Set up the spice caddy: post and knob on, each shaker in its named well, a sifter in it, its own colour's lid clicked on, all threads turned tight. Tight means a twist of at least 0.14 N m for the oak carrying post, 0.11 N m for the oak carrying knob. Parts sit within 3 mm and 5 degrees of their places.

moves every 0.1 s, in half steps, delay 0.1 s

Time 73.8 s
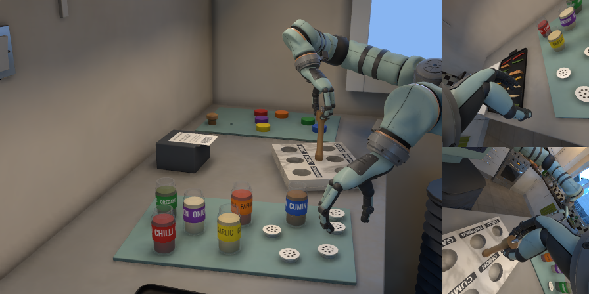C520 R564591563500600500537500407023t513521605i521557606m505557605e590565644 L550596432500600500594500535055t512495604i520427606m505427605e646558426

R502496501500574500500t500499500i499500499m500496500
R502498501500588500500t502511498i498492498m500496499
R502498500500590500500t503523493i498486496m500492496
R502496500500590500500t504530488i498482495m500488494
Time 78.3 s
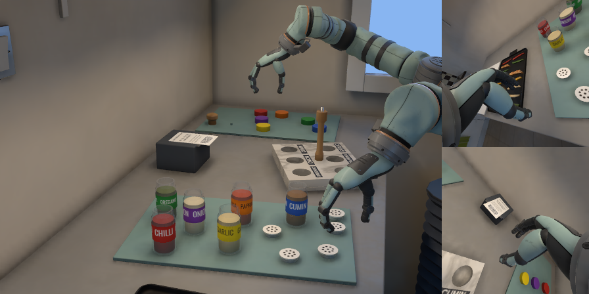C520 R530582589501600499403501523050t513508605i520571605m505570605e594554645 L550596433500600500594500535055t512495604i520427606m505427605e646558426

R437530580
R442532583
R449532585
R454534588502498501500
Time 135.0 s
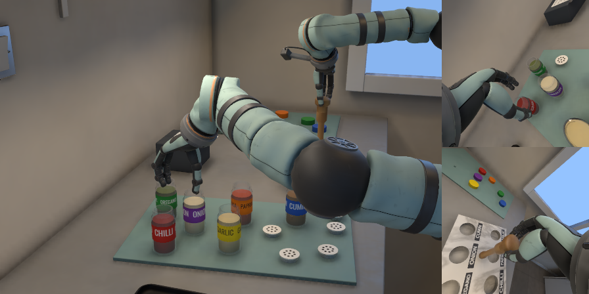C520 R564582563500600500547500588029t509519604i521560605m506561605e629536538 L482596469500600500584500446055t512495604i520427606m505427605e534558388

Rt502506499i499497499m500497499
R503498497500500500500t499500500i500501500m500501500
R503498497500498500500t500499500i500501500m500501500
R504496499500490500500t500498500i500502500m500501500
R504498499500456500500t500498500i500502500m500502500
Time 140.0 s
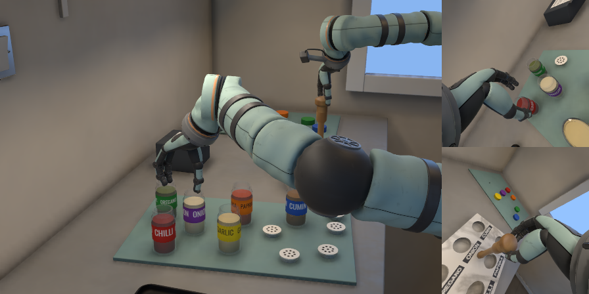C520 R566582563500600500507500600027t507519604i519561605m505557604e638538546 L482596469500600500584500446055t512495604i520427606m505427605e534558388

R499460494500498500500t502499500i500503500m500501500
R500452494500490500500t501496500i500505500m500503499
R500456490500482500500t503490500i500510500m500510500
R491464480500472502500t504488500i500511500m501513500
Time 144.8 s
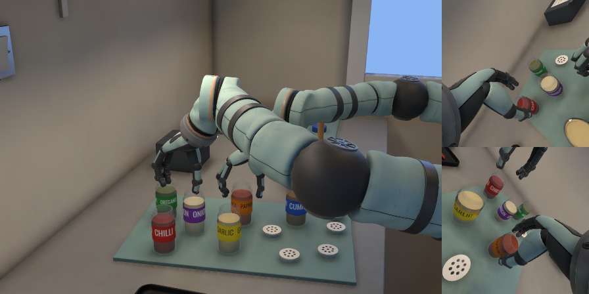C520 R511611491500600501402500518055t513505605i520573605m506573606e602570520 L482596469500600500584500446055t512495604i520427606m505427605e534558388

Rt500511500i500488500m500488500
Rt500510500i500495500m500494500
Rt500499500i499499500m500499500
Rt501507499i499496499m500496498
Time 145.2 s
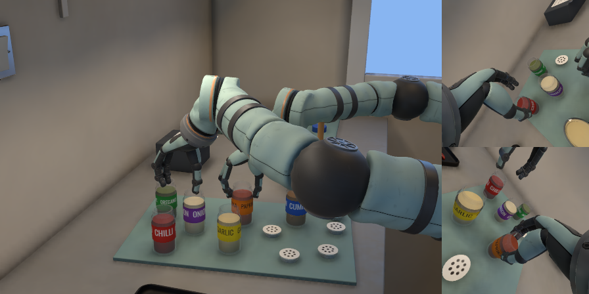C520 R511611491500600501402500518039t513513605i521565606m506564606e602570520 L482596469500600500584500446055t512495604i520427606m505427605e534558388

Rt501514497i499492498m499492497
Rt502521496i499489498m499490497
Rt501520496
Rt501521495i499489498m500489497
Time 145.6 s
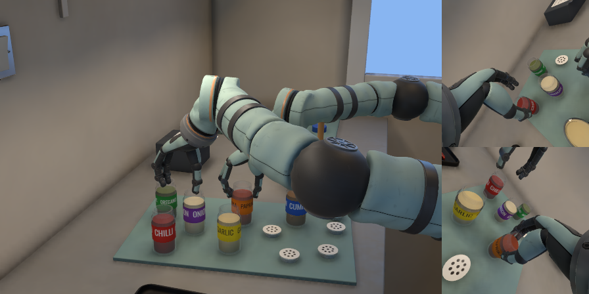C520 R511611491500600501402500518037t513514605i520564605m505563605e602570520 L482596469500600500584500446055t512495604i520427606m505427605e534558388

R504488501500502500500
R504474501500506500500
R515462511498514500500
R533456525500524500500
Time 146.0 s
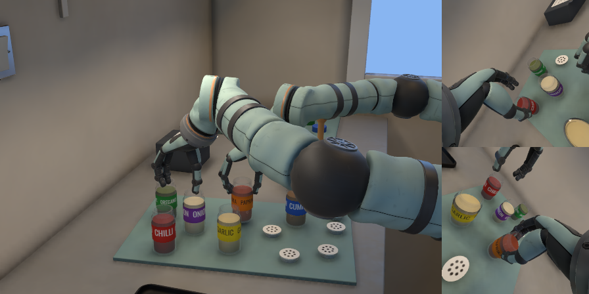C520 R512608492500600500402500522036t513514604i521563605m505563605e602568520 L482596469500600500584500446055t512495604i520427606m505427605e534558388

R552458543500532500500e526460537
R568462559500536500500
R579466569500536500500
R586470571500534500500
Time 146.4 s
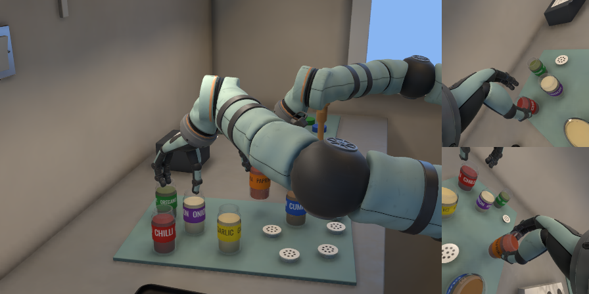C520 R523600502500600500410500544036t513514604i521563605m505563605e608560528 L482596469500600500584500446055t512495604i520427606m505427605e534558388

R591476568500532498500
R593480565500530498500
R594486563501530498500
R598490560501530498500
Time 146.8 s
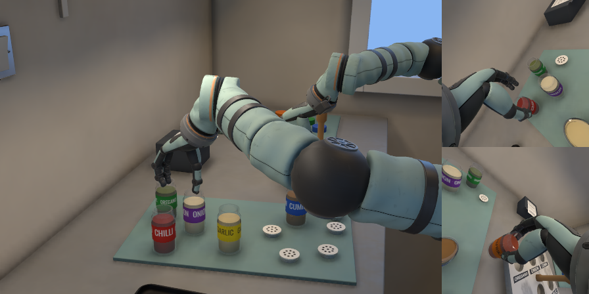C520 R542596517499600500423499564036t513514604i521563605m505563605e622553542 L482596469500600500584500446055t512495604i520427606m505427605e534558388

R599492558500528498500
R600494555500526498500
R597498558500526498500
R594500563500528498500
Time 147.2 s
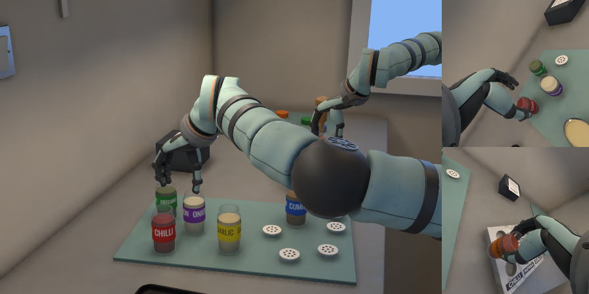C520 R563596529499600500438499578036t513514604i521563605m505563605e639547551 L482596469500600500584500446055t512495604i520427606m505427605e534558388

R582506572499528496500
R564510583501528498500
R537516592501526498500
R506520597500524498500
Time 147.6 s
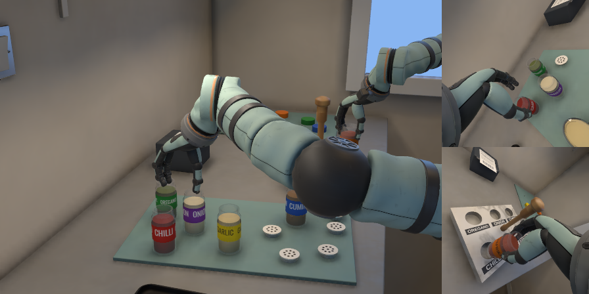C520 R579598546499600500455499590036t513514604i521563605m505563605e657547557 L482596469500600500584500446055t512495604i520427606m505427605e534558388

R485520586500518498500
R477516566502512500500
R481508538
R491500515
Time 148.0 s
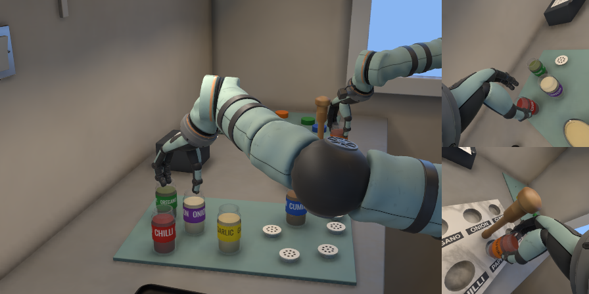C520 R576602562501600500466501594036t513514604i521563605m505563605e657552559 L482596469500600500584500446055t512495604i520427606m505427605e534558388

hold
hold
hold
hold
R501496498
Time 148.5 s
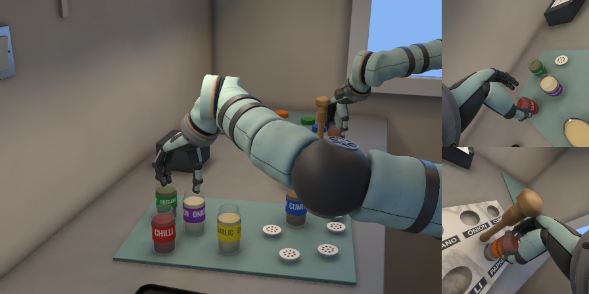C520 R575603564500600500466500594036t513514604i521563605m505563605e657552559 L482596469500600500584500446055t512495604i520427606m505427605e534558388

R501496496
R501496496
hold
R501496498
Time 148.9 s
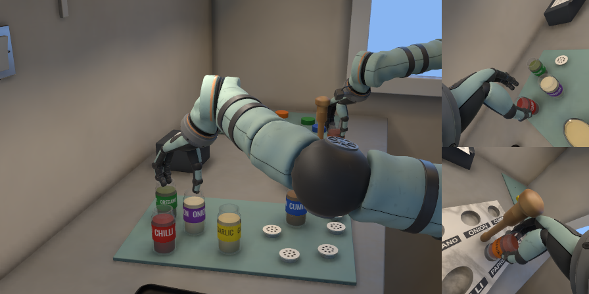C520 R575603564500600500466500594036t513514604i521563605m505563605e656552559 L482596469500600500584500446055t512495604i520427606m505427605e534558388

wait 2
R501500498
R503504495
R503510497
R503514497
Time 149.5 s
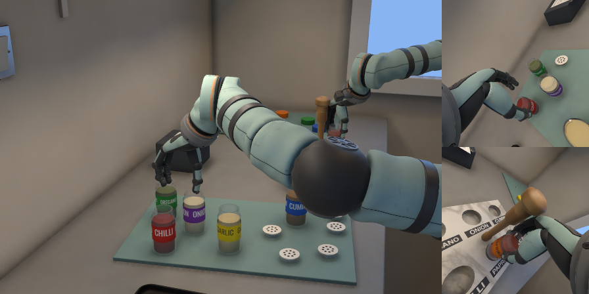C520 R575604564500600500466500594036t513514604i521563605m505563605e656553559 L482596469500600500584500446055t512495604i520427606m505427605e534558388

R501516498
R502516500
R501514498
R501512498
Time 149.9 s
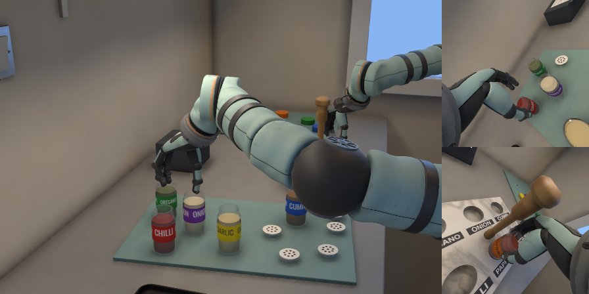C520 R575609564500600500467500594036t513514604i521563605m505563605e656554559 L482596469500600500584500446055t512495604i520427606m505427605e534558388

hold
hold
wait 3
R504496499t500521496i498488498m500490498
hold
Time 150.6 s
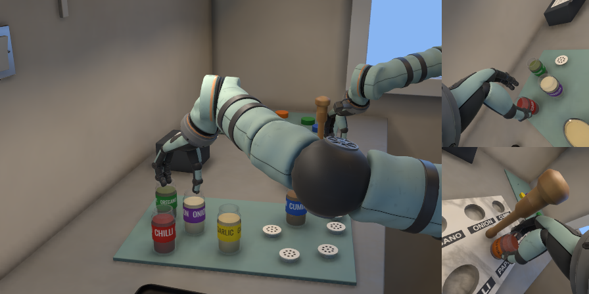C520 R575610564500600500466500594036t513514604i521563605m505563605e656555559 L482596469500600500584500446055t512495604i520427606m505427605e534558388

hold
hold
R501496498500502500500t501516497i499492499m500492498 L492496492500510500500
Rt501506499i500497499m500497499 L478496487500520500500
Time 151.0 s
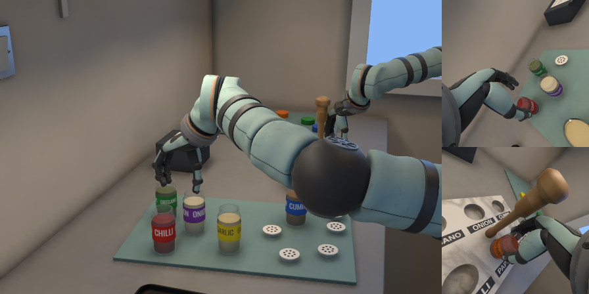C520 R575610564500600500466500594036t511514605i520563605m505563606e656555559 L482596469500600500584500446055t512495604i520427606m505427605e534558388

R501496498500502500500t500499500i500501500m500501500 L471502483500524500500
R501492498t500499500i500501500m500501500 L470510481500526502500
R501478498t500498500i500502500m500502500 L475514484500524502500
R501458498t500498500i500502500m500502500 L482512486502518500500
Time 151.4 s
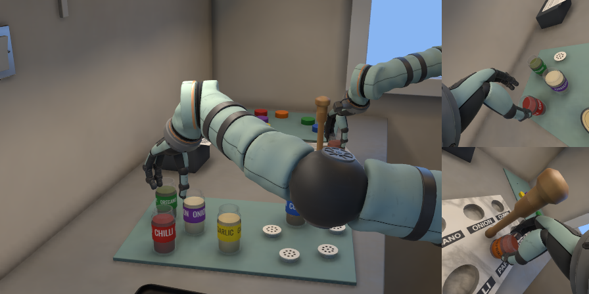C520 R575610564500600500468500595040t511511605i520564605m505564606e655555559 L476597466500600500573500432055t512495604i520427606m505427605e533562387

R502442500t501495500i500506500m500506500 L494506491500510500500
R504432499500502500500t501493500i500508500m500509500 L501500496
R501416498500506500500t501495500
R500402494500506500500
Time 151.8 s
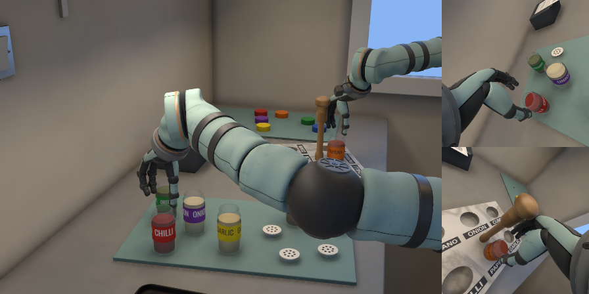C520 R575601564500600500468500595047t511509605i521568605m505568606e656551558 L473600464500600500567500426055t512495604i520427606m505427605e533564387

R497394486500504500500
R495394479
R490406469502498500500
R487422458502492500500
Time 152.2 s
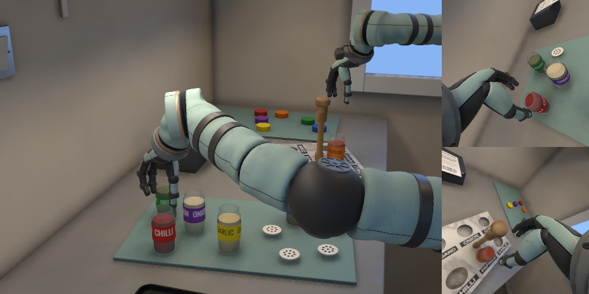C520 R574577561500600500471500596056t512505605i521573605m505574606e655542554 L473600464500600500567500426055t512495604i520427606m505427605e533564387

R482450447500484500500
R479478439500478500500
R474510428500470500500
R472534420500466500500
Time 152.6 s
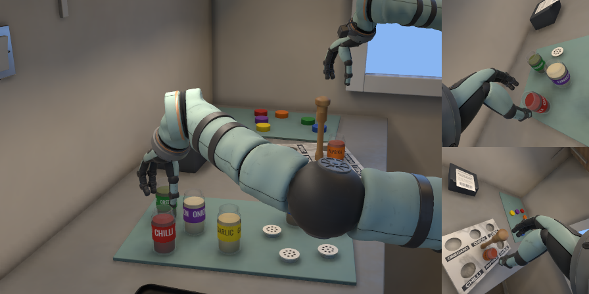C520 R571566552500600500463500593056t512505605i521573605m505574606e650536550 L473600464500600500567500426055t512495604i520427606m505427605e533564387

R469546417498464500500
R468550415498464500500
R466550416500466500500
R463548417500468500500
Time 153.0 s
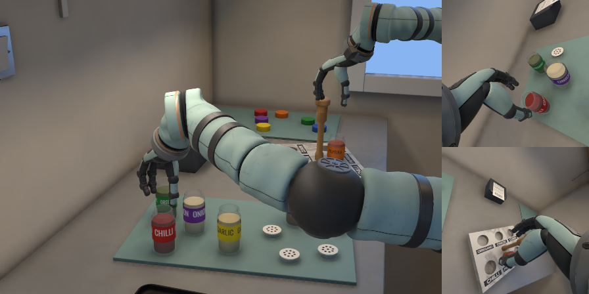C520 R563575532501600501438500579056t512505605i521573605m505574606e643540549 L473600464500600500567500426055t512495604i520427606m505427605e533564387

R460546415499470502500
R458544416499474502500
R455544419498476500500
R455544419498476500500
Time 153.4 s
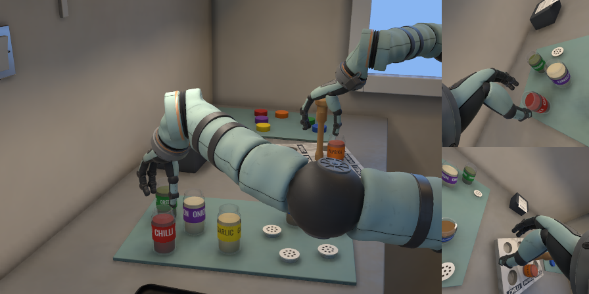C520 R553586514500600501422500563056t512505605i521573605m505574606e631545545 L473600464500600500567500426055t512495604i520427606m505427605e533564387

R455542419498478500500
R458540422499478502500
R468532438500482502500
R477522458500488502500
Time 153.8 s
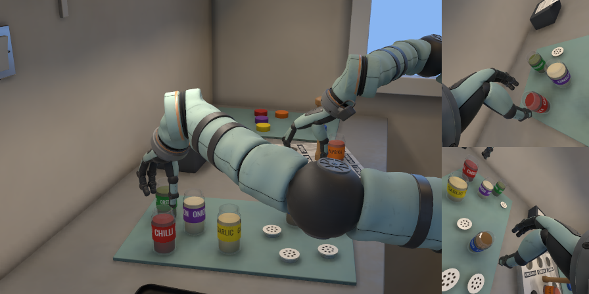C520 R543596496501600500412500548056t512505605i521573605m505574606e618551537 L473600464500600500567500426055t512495604i520427606m505427605e533564387

R491510480
R500500494
R502496501498500500500
hold
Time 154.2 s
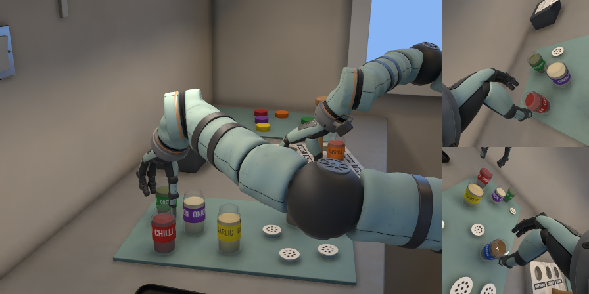C520 R540600490500600501410500543056t512505605i521573605m505574606e614554533 L473600464500600500567500426055t512495604i520427606m505427605e533564387

hold
hold
hold
R505496503 L504496501
L507494502
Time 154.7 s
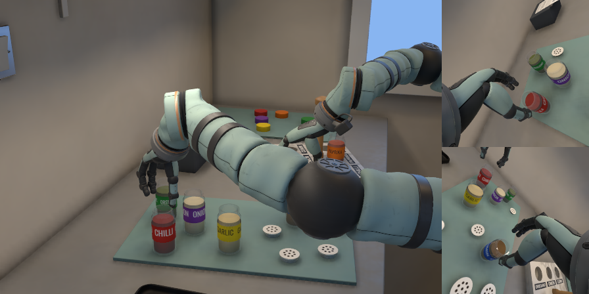C520 R540599490500600500410500543056t512505605i521573605m505574606e614554534 L473600464500600500567500426055t512495604i520427606m505427605e533564387

hold
L504496501
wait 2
R502510500 L507510502
R501526498 L507524502
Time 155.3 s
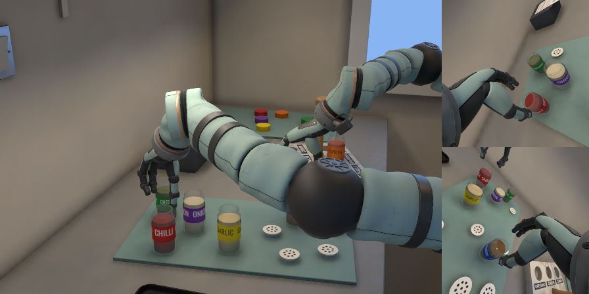C520 R540599490500600500410500543056t512505605i521573605m505574606e614554534 L474600464500600500567500426055t512495604i520427606m505427605e533564387

R502536500 L507534502
R502540500 L504538501
R502536500 L504534501
R504528501 L504526499
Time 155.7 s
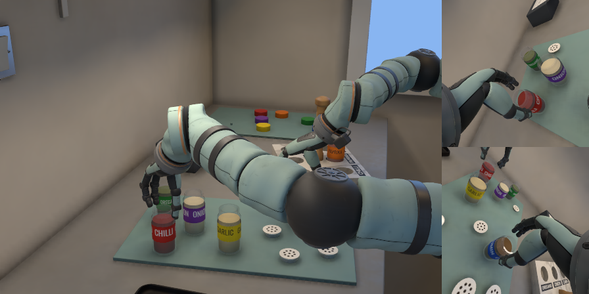C520 R539607490500600500410500543056t512505605i521573605m505574606e613558534 L474607465500600500567500426055t512495604i520427606m505427605e532567386

R504514501 L504512499
hold
hold
hold
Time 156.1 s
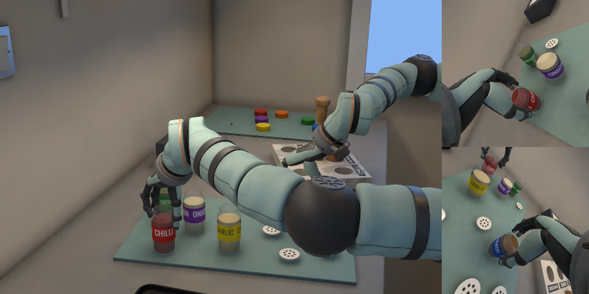C520 R540611490500600500410500543056t512505605i521573605m505574606e612561535 L474611465500600500567500426055t512495604i520427606m505427605e532569386

R502496500t501505500i499494500m500494500 Lt500494500i500505500m500506500
Rt501511500i499489500m500489500 Lt500488500i500510500m500511500
Rt500512500i500488500m500488500 Lt500488500i500511500m500512500
Rt500510500i500495500m500494500 Lt500499500i500501500m500501500
Rt500499500i500499500 Lt500496499i500500499m500501499
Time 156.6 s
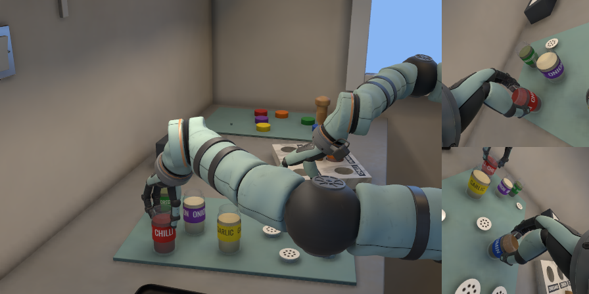C520 R539611490500600500410500543040t513512605i520565605m505565606e612561534 L474611465500600500567500426040t513487605i520435606m505434605e532569386

Rt501506499i499496499m500496498 Lt501487498i500503499m500505498
Rt501514497i499492498m500492497 Lt502480496i499508499m500509498
Rt502521496i499490498m500490497
Lt501481496i499511499m500512498
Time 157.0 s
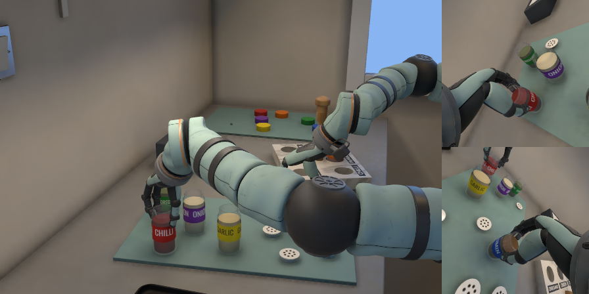C520 R539611490500600500410500543038t513512605i520563605m505564605e612561534 L474611465500600500567500426038t513485604i520435605m505434605e532569386

Rt501521495i499489498m500489497 Lt500487498i499508499m500510498
R504486501 L504482501
R502470501 L504458501i499506499m500508498
R494448508500498502500 L511428501500502500500
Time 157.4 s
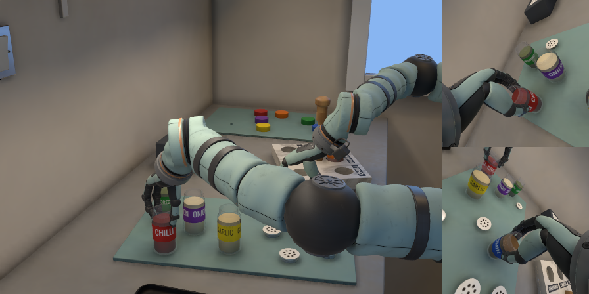C520 R539611490500600500410500543037t513514604i520563605m505563605e613560534 L474610465500600500567500426037t513485604i520436605m505435605e532569386

R483428521500494500500 L520402505500504500500
R472422536500488500500 L536396512500504500500t501483497i500507499m500509498e508452515
R463426549500484502500 L557406521500506500500t501481496i499508498m500510497e510454508
R474436562500478502500 L575428529500506500500t501479495i499509498m500511497e509462504
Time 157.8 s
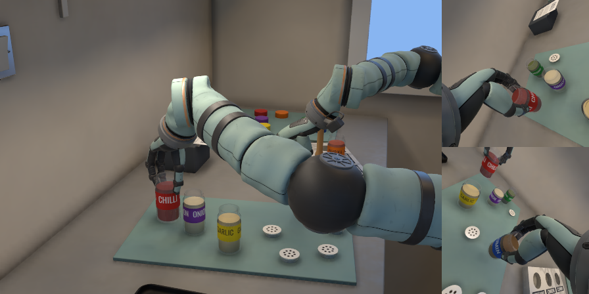C520 R535597494501600500408500539037t513513604i520563605m505563605e614556534 L478592466500600500566500425037t513486604i520436605m505435605e533560387

R497444577500474500500 L591452535500508500500
R524452587500470500500 L600472539500508500500
R545462590500468502500 L607488539500508500500
R557468589500468502500 L607498541500508500500
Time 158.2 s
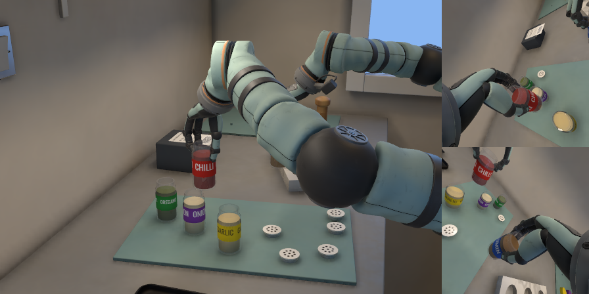C520 R533586510501600500402501520037t513513604i520563605m505563605e620556541 L496582473500600501561501421037t513485604i520436605m506435605e535553386

R563472585500470500500 L607504541500508498500
R555478573500474500500 L605510542500508498500
R542484553502480500500 L601514543500508498500
R527488532501488498500 L599520543500508498500
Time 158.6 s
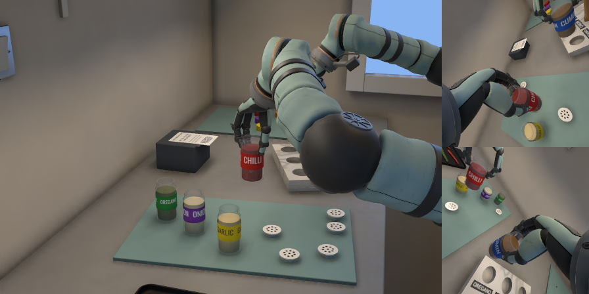C520 R545580529499600500400499498037t513513604i520563605m505563605e635559553 L519583482500600500557500418037t513485604i520436605m506435605e536550389

R511492512500494498500 L598524544500508500500
R504494499500498500500t503521495 L596526544502508500500
L596528544501508498500e509496560
L596528544500508500500
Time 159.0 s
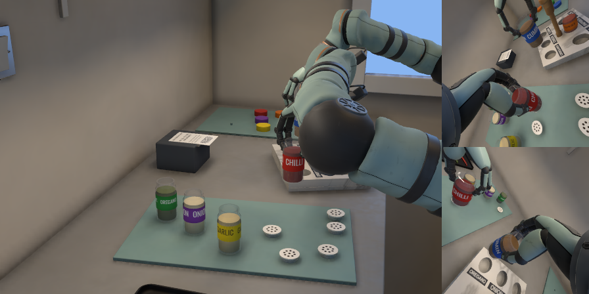C520 R548579533500600500400500492037t513514604i520563605m505563605e638560555 L540589493500600500552500415037t512485604i520436605m506435605e537549399

L598526544500508500500
L587520536502508500500
L566514527502506500500
L541508515
